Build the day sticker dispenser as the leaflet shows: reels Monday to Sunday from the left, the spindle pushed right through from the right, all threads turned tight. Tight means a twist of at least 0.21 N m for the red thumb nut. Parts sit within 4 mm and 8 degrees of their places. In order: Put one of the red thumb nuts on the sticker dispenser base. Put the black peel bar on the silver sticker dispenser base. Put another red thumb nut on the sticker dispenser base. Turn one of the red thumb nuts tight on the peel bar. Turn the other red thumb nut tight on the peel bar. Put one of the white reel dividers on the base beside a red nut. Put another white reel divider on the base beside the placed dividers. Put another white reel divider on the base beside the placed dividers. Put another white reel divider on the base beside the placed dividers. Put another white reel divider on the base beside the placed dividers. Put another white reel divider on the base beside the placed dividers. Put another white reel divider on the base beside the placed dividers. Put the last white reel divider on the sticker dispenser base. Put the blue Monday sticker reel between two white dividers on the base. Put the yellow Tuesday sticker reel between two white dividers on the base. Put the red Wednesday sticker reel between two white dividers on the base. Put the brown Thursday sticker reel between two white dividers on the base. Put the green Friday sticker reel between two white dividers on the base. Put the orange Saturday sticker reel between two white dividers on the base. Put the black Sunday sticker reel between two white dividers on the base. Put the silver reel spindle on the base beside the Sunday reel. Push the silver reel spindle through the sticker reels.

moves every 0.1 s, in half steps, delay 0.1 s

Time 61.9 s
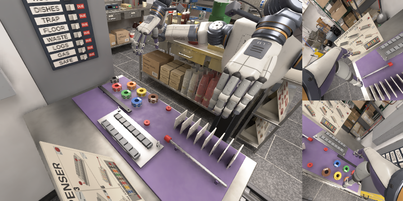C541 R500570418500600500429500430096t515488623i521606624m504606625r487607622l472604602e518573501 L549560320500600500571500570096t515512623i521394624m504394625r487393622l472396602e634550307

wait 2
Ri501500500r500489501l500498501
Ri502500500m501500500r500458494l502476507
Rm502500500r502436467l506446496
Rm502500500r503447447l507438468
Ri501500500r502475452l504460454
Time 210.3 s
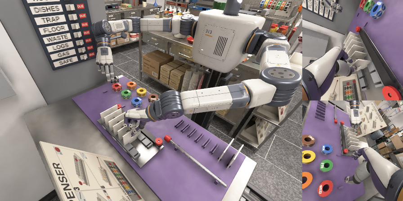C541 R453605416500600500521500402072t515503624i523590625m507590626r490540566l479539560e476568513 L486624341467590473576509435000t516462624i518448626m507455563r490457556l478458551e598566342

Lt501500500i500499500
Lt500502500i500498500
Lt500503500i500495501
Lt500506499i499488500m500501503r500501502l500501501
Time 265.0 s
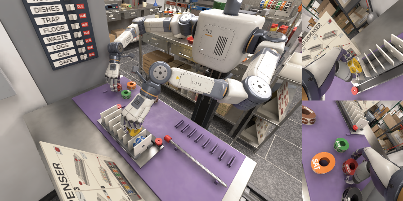C541 R453637438500600500490500400072t515503624i524590625m506591626r490540566l478539559e484574536 L489613338500600501572499570035t515487625i515420625m506455563r490457556l478458550e589580350

L500540500e506516501
L500554500e506520501
L502558500
L500552500498502500500
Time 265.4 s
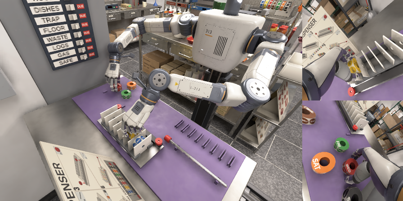C541 R453637438500600500490500401072t515503624i524590625m506591626r490540566l478539559e484575536 L489622338501600501572499570035t515487625i515420625m506455563r490457556l478458550e590584351

L500536500
L500524500500500500500
L500510500
hold
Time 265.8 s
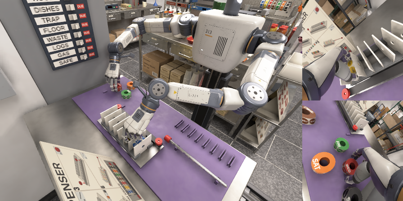C541 R453637438500600500490500401072t515503624i524590625m506591626r490540566l478539559e484575536 L489629338501600501572499569035t515487625i515420625m506455563r490457556l478458550e590587351

hold
hold
Rt500505500i500495500m500495500 Lt500493499i501506499
Lt500501500i500501500
Rt500505500m500495500 Lt500502500i500498500
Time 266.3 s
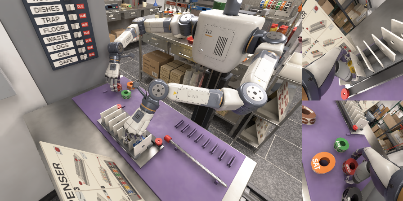C541 R453637438500600500490500401066t515506624i524587625m506587626r490540566l478539559e484575536 L489629338501600501572499570036t515487625i515419625m506455563r490457556l478458550e590587351

Rt500505500i500495500m500495500 Lt500504500i500496500
Rt500505500i500495500m500495500 Lt500508500i500492500m500501503r500501502l500501501
Ri500495500m500495500 Lm500501506r500502506l501502505
Rt500504500i500495500m500495500 Lt500504500i500496500r500501504l500501504
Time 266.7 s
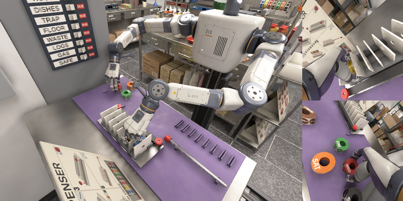C541 R453637438500600500490500401055t515512624i524581625m506582626r490540566l478539559e484575536 L489629338501600501572499570046t515494625i515412625m506456565r490458558l478459552e590587351

Rt500504500i500495500m500495500 Lm500500506r500503504l501502504
Rt500499500i500495500m500500499 Li500501500m500500506r500501505l500501504
Rt500504500i500499500m500498499 Lm500501505l500501504
Rt500510500i499498500m500496499r500501498l501500499
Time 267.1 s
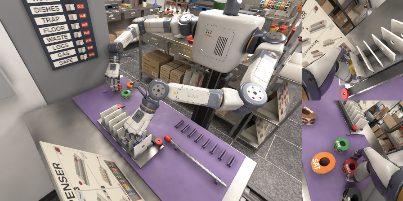C541 R453637438500600500490500401054t515510624i524578626m506580625r490540566l478539559e484575536 L489629338501600501572499570046t515495625i515412625m506456573r490460564l478461558e590587351

Rt501516498i499496499m500493499r500500497l501500497 Lr500500502
R500482498t501514498i499495499 L500484500m500500501l501500501
R501452496500502498500t501514498i500493499m500492499r500500497 L500454500r500500501
R507430482501510494500r500500497l501501498 L501428508501498506500
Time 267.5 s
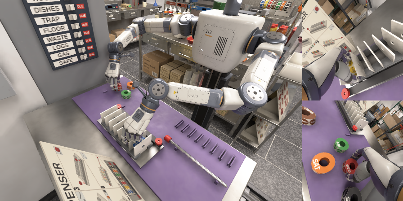C541 R453633437500600500489500401051t515513624i524579625m506580625r490540563l479539556e484574536 L489625338501600501572499570046t515495625i515412625m506457574r490460566l479461559e590585351

R518430464501522486500l501501498 L504416524504494513500
R526442451502530479500r500500497l500501498e482492467 L507428539508490523500e519492484
R526452444502534477500e480492459 L507448548509486529500e526506485
R526458444504534477500r500501497l500500498 L508468553510484533500
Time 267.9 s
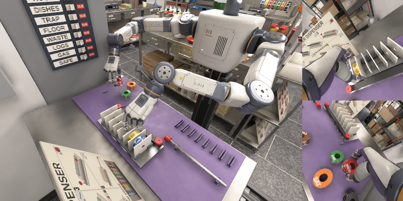C541 R458621429513599500472503404051t515513624i524579625m507580626r490540560l479541554e482572531 L490611345486599504567506574046t515495625i515412625m506457574r490460566l479461559e593583348

R526462444504534477500 L506476556512484532500
R525460447502534477500r500501498l500501498 L507476558512484532500
R525460447502534477500 L507478558512484532500
R525460447502534479500r500501498 L507476558512484534500
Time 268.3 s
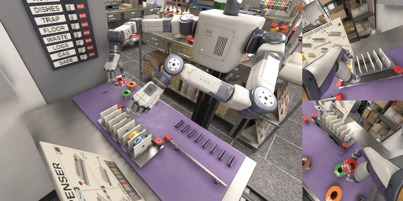C541 R464613418528596497451511413051t515513624i524579625m507580626r490541558l478541552e478572522 L490606357464593509556514582046t515495625i515412625m506457574r490460566l479461559e598590348

R527462446502534479500 L506478556512484534500
R527462446504534477500 L506478556512484532500
R525462447504534477500r499501499l500500499 L507478558510484533500e501532516
R525462447502534477500 L507478558510484533500
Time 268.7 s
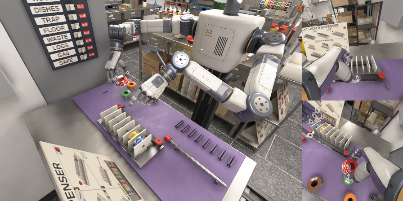C541 R469605407541591491435522427051t515513624i524579625m507580626r490542556l478542551e476571511 L491600368442581510542519589046t515495625i515412625m506457574r490460566l479461559e599598351

R527462448502534477500 L507480558510484533500
R527460448502534477500 L505482552511486528500
R529460448502534477500e495478448 L504484544509488525500
R527462448502534477500e497480450 L501490528505492517500
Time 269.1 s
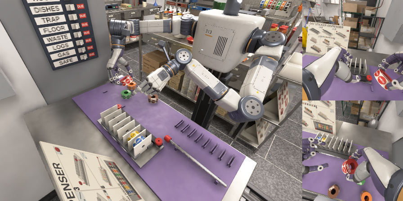C541 R475597396552584481424534445051t515513624i524579625m507580626r490542556l478542551e474568501 L491596378426567509529520594046t515495625i515412625m506457574r490460566l479461559e597604356

R527462448504534477500 L500496512
R531468446502532479500
R537484446503528481500
R540504454501522486500
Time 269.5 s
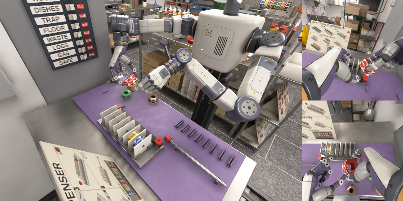C541 R482591385558576471420547463051t515513624i524579625m507580626r490542556l478542551e474566490 L491595380423564508527520594046t515495625i515412625m506457574r490460566l479461559e597605357

R541526468
R531532482
R515520493
hold
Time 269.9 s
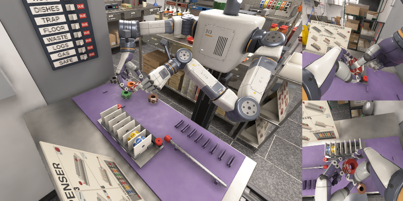C541 R488596380559574468420550467051t515513624i524579625m507580626r490542556l478542551e475568486 L491595380424564508527520594046t515495625i515412625m506457574r490460566l479461559e597605357

hold
hold
L498498500497502496500t500497500i500506500
L496496503495504495500
Lt500497500i500506500
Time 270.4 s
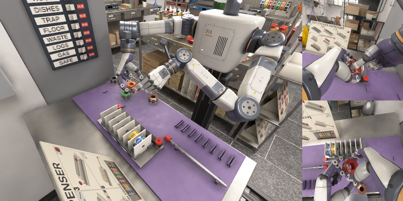C541 R488596380559574468420550467051t515513624i524579625m507580626r490542556l478542551e475568486 L491595380424565508528521594043t515494625i515415625m506457574r490460566l479461559e597605357

Lt500497500i500505500
Lt500497500i500505500
Lt500497500i500500501
Lt500497500i500499500
Lt500497500
Lt500497500
Lt500496500
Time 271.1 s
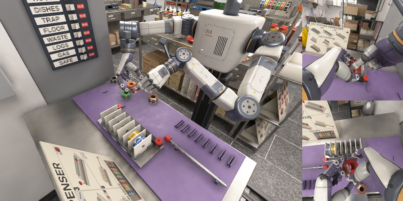C541 R488596380559574468420550467051t515513624i524579625m507580626r490542556l478542551e475568486 L491595380425566508529521593035t515487625i515418625m506457574r490460566l479461559e596604357

Li500505500m500500499
Rt500507500i499497500m500496499 Lt501492499i501510499m500500497r500500498l500499498
Rt499500500i499500500m500499500 Lt501488499i501514499r500500497l500500497
Rt500498500i500502500m500502500 Lm500500497
Rt500496500i500504500m500505500 Lt501486498i501514498m500500497r500500497l501500498
Rt500490500i501511500m500511500r500499502l500499501 Lm500500497r500500497l501499498
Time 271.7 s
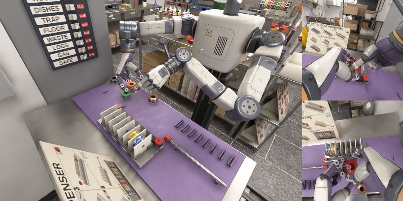C541 R488596380559574468420550467056t515510624i524581625m507582626r490542556l478542551e475568486 L491595380425566508529521593034t515487625i515420625m506457570r490460563l479461556e596604357

Ri500510500r500498506l501497503 Lm500500497l501499498
Rt500495500m500506500r500499505l501498505 Li501513499m500500497r500500497l500500498
Rr500499503 Lm500500497r500500497l500500498
R491488506r500500502
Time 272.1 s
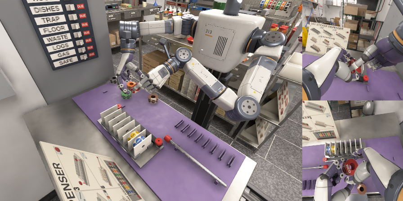C541 R488596380559574468420550467073t515503624i524591625m507591626r490541561l478539555e475568486 L491595380425566508529521593034t515487624i515420625m506456567r491460559l479460554e596604357

R474466515r500500502l500501503 Lm500500497r500499498l500499498
R468458526499494504500 L499502492499502494500
R480474534498482513500r500500502l500500503 L494504479496506487500
R493492530499478514500r500500502 L489506463492510477500m500499499r499499499l500499499
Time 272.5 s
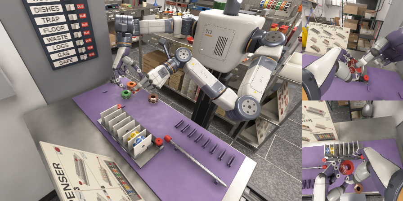C541 R483590385558576470420546462073t515503624i524591625m507591626r490541563l478540558e474566489 L490596378428569508531521593034t515487624i515420625m506456564r491459558l479459552e596603356

R499500516r500500502 L488508455491514471500
Rr500500502 L487510450490514467500e495450474
Rl501500501 L486510446490516465500m500499499r500499499
R507506505501492504500 L486510448490516465500
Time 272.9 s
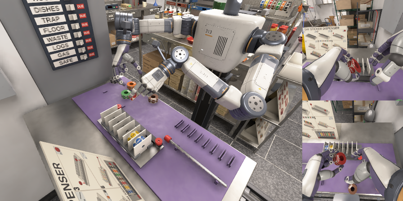C541 R483590387557578474420543458073t515503624i524591625m507591626r490541565l478539559e474566491 L488598369445583509544519588034t515487624i515420625m506455563r490459557l478458551e595594351

R517520515498480513500 L487510450490516467500
R526530522497472519500e499506527 L485510452490516467500
R529534525498468521500 L485510452490516465500
R529532525498468523500 L485510450490516465500
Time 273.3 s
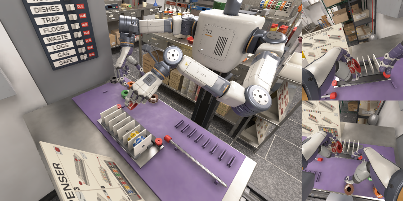C541 R487595391551584482424534444073t515503624i524591625m507591626r490541566l479539560e474567495 L486601359467594508558513581035t515487624i515420625m506455562r490458556l478458551e592586350

R529534525498468523500 L487512450490514467500
R531534525498468521500 L485514450490514467500
R531534525498466521500 L485518454490514469500
R531534527498466521500 L487524460491512473500
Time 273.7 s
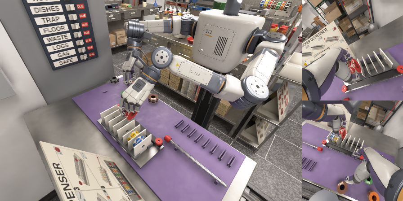C541 R493602396541591491435522428073t515503624i524591625m507591626r490541566l479539560e474569500 L484604349490599504568503573035t515487624i515420625m506455562r490458556l478458551e586578352

R531536527498468521500 L493534471492510481500
R531534525496468521500 L495530485496506489500
R531534525496468521500 L499522492
R531534527498468523500 L500508498
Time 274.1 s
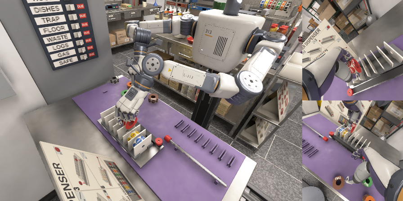C541 R498609402528596497450512414073t515503624i524591625m507591626r490541566l479539560e475572505 L483610344500600501571499570035t515487624i515420625m506455562r490458556l478458551e582577354

R531536527498468523500 L500502498498500500500
R531534527498468521500 L500500500
R529534527498468521500e504504522
R529538527498468521500e504506522
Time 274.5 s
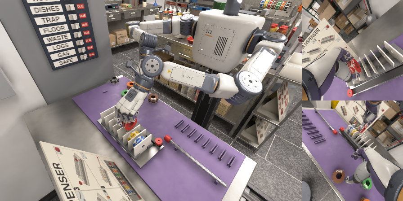C541 R504616407514599500469504405073t515503624i524591625m507591626r490541566l479539560e476574509 L483610344500600501571499570035t515487624i515420625m506455562r490458556l478458551e583577354

R531542525498468521500e504508520
R526548522499474516500
R519552517498480513500
R510544510499488508500
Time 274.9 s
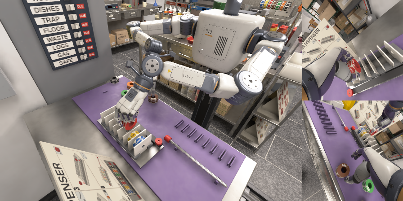C541 R509625412501600500487500401073t515503624i524591625m507591626r490541566l479539560e477576512 L483610344500600501571499570035t515487624i515420625m506455562r490458556l478458551e583577354

R505524505
hold
hold
R500500500
R500504500 Lt500486498r500499499
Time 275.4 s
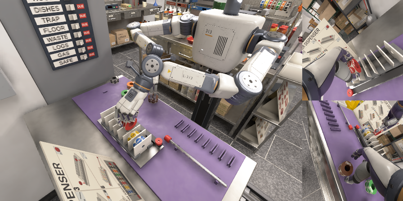C541 R509628412500600500489500401073t515503624i524591625m507591626r490541566l479539560e477577512 L483610344500600501571499570035t515487624i515420625m506455562r490458556l478458551e583577354

R500518502 L496504503500502498500
R501536504500498498500 L493506505498502498500
R501544504 L493508505
R498540502 L496506503
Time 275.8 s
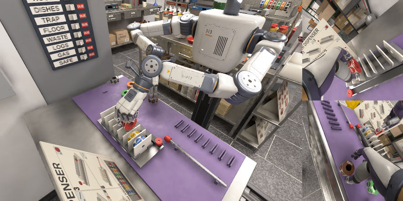C541 R510633413500600500490500400073t515503624i524591625m507591626r490541566l479539560e478580513 L482611345501600500572500569034t515486624i515420625m506455562r490457556l478458551e582578355

R500524500 L500508500
L502510500
L502518500
R500500500 L500526500
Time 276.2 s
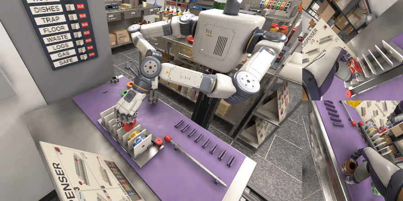C541 R509637413500600500490500400073t515503624i524591625m507591626r490541566l479539560e478581513 L482613345501600500572500569034t515486624i515420625m506455562r490457556l478458551e582579356

L500542500500500498500e502512502
L502554500
L504558497
L504552497
